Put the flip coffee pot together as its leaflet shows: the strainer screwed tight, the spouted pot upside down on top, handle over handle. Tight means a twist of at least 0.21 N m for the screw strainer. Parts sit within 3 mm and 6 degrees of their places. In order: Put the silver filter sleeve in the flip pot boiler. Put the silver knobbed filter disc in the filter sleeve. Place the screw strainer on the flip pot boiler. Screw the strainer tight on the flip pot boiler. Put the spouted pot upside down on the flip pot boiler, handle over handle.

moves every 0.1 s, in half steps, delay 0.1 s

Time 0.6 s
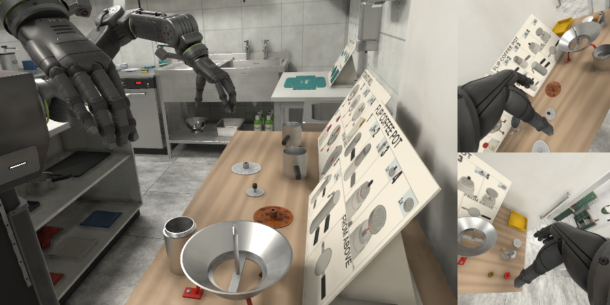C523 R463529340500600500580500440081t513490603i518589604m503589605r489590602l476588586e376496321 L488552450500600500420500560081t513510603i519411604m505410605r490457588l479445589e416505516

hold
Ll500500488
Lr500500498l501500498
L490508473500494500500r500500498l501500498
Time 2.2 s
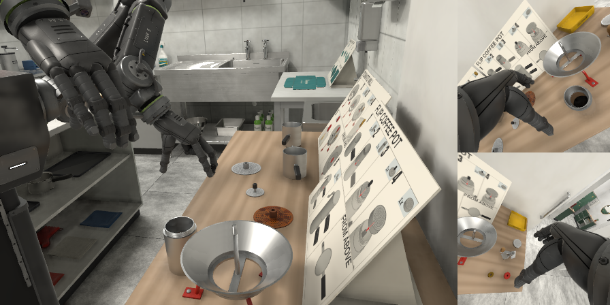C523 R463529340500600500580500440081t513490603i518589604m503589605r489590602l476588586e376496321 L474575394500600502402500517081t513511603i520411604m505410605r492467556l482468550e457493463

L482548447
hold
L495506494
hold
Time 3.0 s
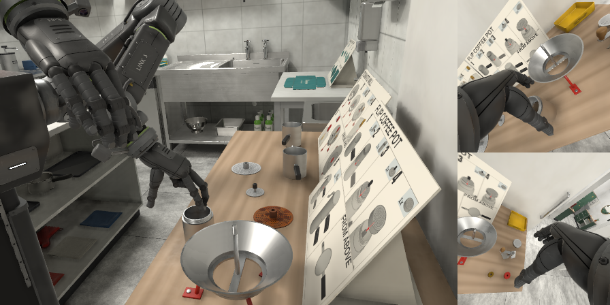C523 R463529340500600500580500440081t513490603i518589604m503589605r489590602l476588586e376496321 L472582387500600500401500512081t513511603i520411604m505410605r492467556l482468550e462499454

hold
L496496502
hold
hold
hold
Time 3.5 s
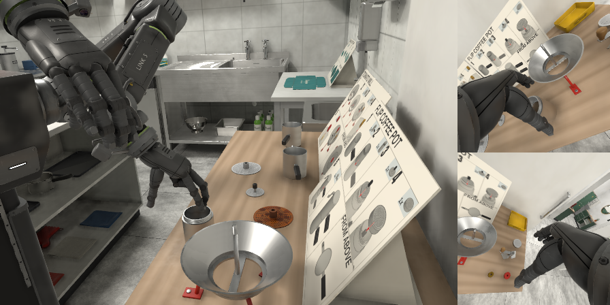C523 R463529340500600500580500440081t513490603i518589604m503589605r489590602l476588586e376496321 L471581387500600500401500512081t513511603i520411604m505410605r492467556l482468550e462499454

L510492520
L525486540
L536492556
L537502559
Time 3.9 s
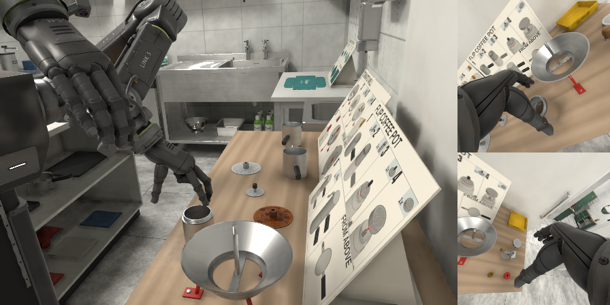C523 R463529340500600500580500440081t513490603i518589604m503589605r489590602l476588586e376496321 L475580392500600500401500512081t513511603i520411604m505410605r492467556l482468550e461500461

L528508543
L517506525
L506502509
hold
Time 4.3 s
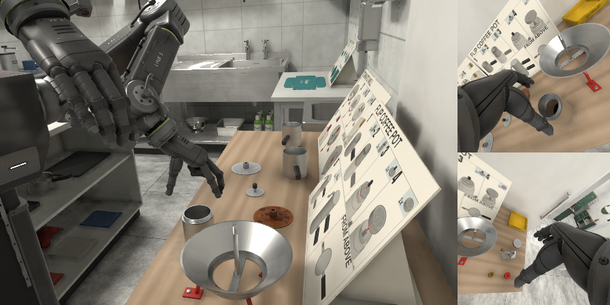C523 R463529340500600500580500440081t513490603i518589604m503589605r489590602l476588586e376496321 L479581397500600500401500512081t513511603i520411604m505410605r492467556l482468550e462502467

hold
hold
hold
L498524499
L500548497
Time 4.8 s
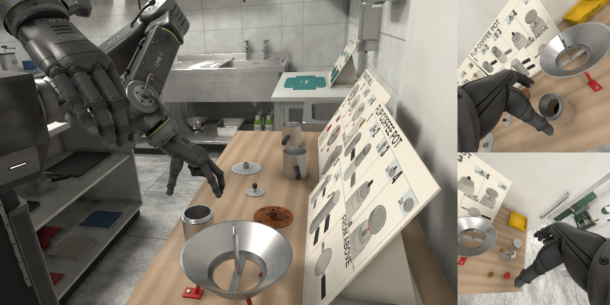C523 R463529340500600500580500440081t513490603i518589604m503589605r489590602l476588586e376496321 L479582397500600500401500512081t513511603i520411604m505410605r492467556l482468550e462502467

L498566499
L498564499
L497552500
L497536500498500499500t500497501i500505501m500503500
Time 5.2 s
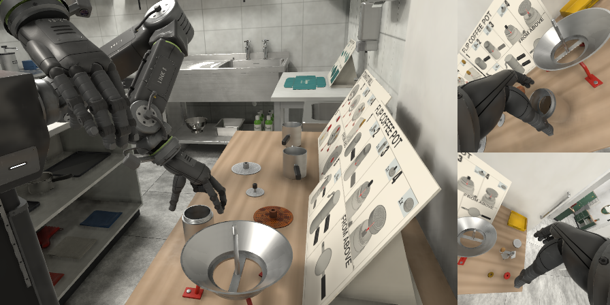C523 R463529340500600500580500440081t513490603i518589604m503589605r489590602l476588586e376496321 L479593397500600501401500512081t513511603i520411604m505410605r492467556l482468550e465506462

L497520500t500492501i500511501m500508500
L497510500t500488501i500514501m500512500
Lt500489500i500512500m500512500
Lt500489500i500510500m500512500
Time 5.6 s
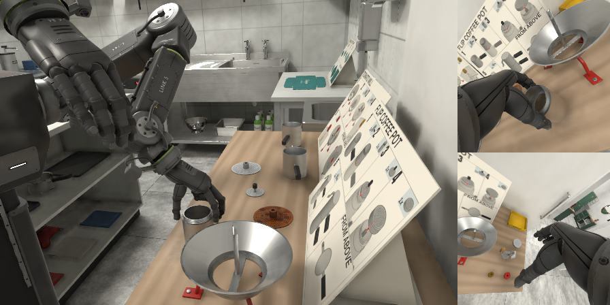C523 R463529340500600500580500440081t513490603i518589604m503589605r489590602l476588586e376496321 L479595397500600500401500512063t513499605i520425606m505422605r492467556l482468550e466508461

Lt500495500i500504500m500505500
Lt500500501i500499500
Lt500490501i500503500m500502500r500499499
Lt501482500i499506500m500506499r500500498l500500498
L497474500t501477498i499510500m500508499r500500497l501500498
L497432500m500509499l501500498
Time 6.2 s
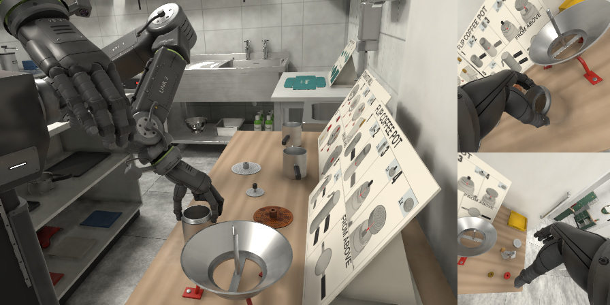C523 R463529340500600500580500440081t513490603i518589604m503589605r489590602l476588586e376496321 L479595397500600500401500512058t513497605i520426605m505426605r492467555l482468549e466508462

L497390500i499511500r500500497l501500498
L496366499t501481499m500510499
L496382499r500500498l500500498e465460539
L496422499r500500498l500500498
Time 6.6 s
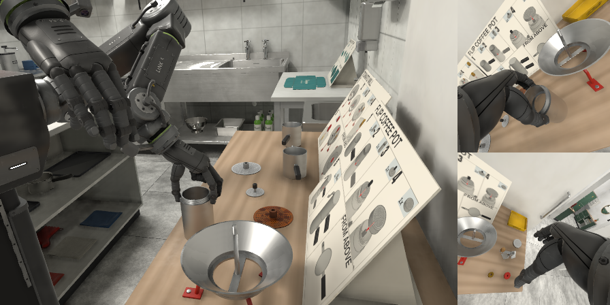C523 R463529340500600500580500440081t513490603i518589604m503589605r489590602l476588586e376496321 L479576397500600500401500512058t513496605i520426605m505426605r492467551l483468547e460500469

L498462499
Lm500509499r500500498l500499498
L498494499
hold
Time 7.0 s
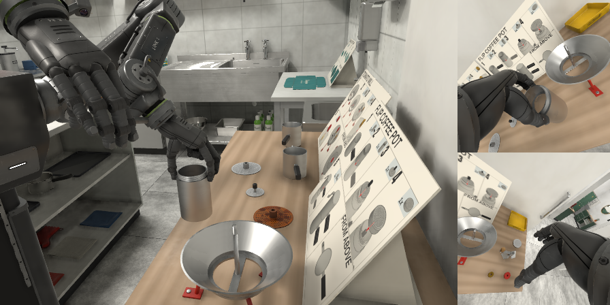C523 R463529340500600500580500440081t513490603i518589604m503589605r489590602l476588586e376496321 L479572397500600500401500512058t513496605i520426606m505426605r492467549l482467545e459499471

Lr500499499l500499499
hold
B500500501
B504504509
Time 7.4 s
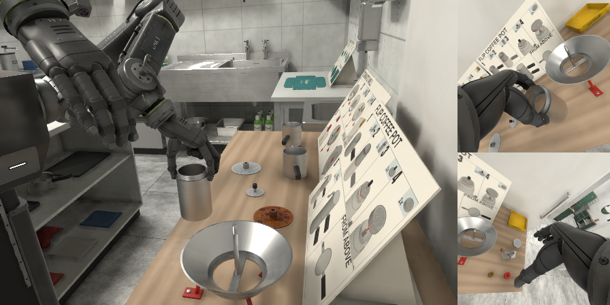C523 R463529340500600500580500440081t513490603i518589604m503589605r489590602l476588586e376496321 L479572397500600500401500512058t513496605i520426606m505426605r492466548l482466544e458499471

Lr500499499l500499499 B510511523
B518519540
B523526554
B528532565
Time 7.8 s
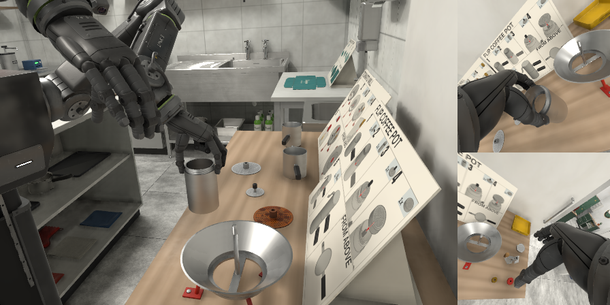C523 R475528349500600500585500447081t513490603i518589604m503589605r489590602l476588586e395496326 L487571408501600500400501504058t513496605i520426606m505426605r492465547l482465543e462499483

Lr499499499 B530535571
B530536573
B528534569
L493496500 B525529561
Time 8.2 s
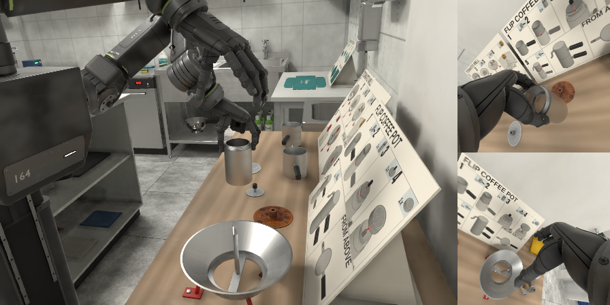C523 R509529386500600500594500467081t513490603i518589604m503589605r489590602l476588586e431496341 L507572445500600500402500482058t513496605i520426606m505426605r491464547l482465543e465499509

B521523549
B515516534
B507508517
hold
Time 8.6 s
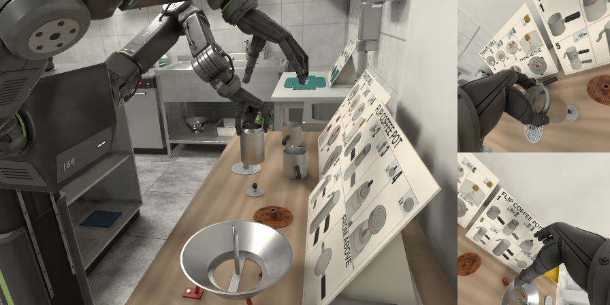C523 R521529405500600500597500477081t513490603i518589604m503589605r489590602l476588586e448496351 L513572463500600500404500472058t513496605i520426606m505426605r491464547l482465543e464498522

hold
hold
hold
hold
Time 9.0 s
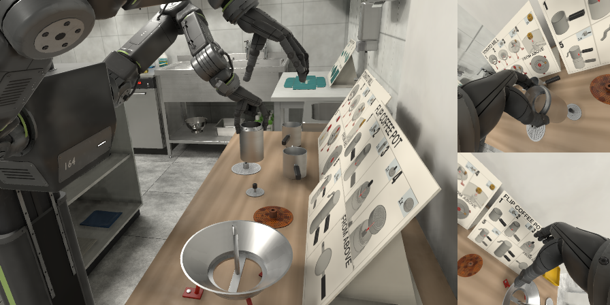C523 R520528404500600500597500477081t513490603i518589604m503589605r489590602l476588586e448496352 L512571463500600500404501472058t513496605i520426606m505426605r491464547l482465543e464499522

hold
hold
hold
hold
